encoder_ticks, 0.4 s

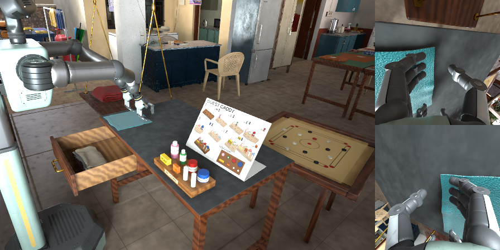R joints 86 -8 -119 51 -54 -10 -26, 708 42 847, 44 -2 -90, -90 0 -44, 46, tips 0 -32 145, 23 32 147, 0 31 147, -23 33 147. L joints 91 31 -120 79 -44 -14 -42, 706 226 847, 44 1 -90, 90 0 44, 46, tips 0 32 145, 23 -32 147, 0 -32 147, -23 -32 147. Torso joints 760. Base. Camera -61 -1347 1565, 56 70 -45, 79 -61 4
3032,1955,695,2629,1429,1937,1753,46,0,-32,145,23,32,147,0,31,147,-23,33,147,3082,2401,681,2944,1550,1889,1571,46,0,32,145,23,-32,147,0,-32,147,-23,-32,147,760,0,0,2048

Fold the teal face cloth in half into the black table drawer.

3038,1937,732,2589,1329,2064,1725,44,0,-32,145,23,31,147,0,30,146,-23,31,147,3102,2390,699,2939,1427,2004,1590,45,0,32,144,23,-31,147,0,-31,147,-23,-31,147,761,0,0,2048
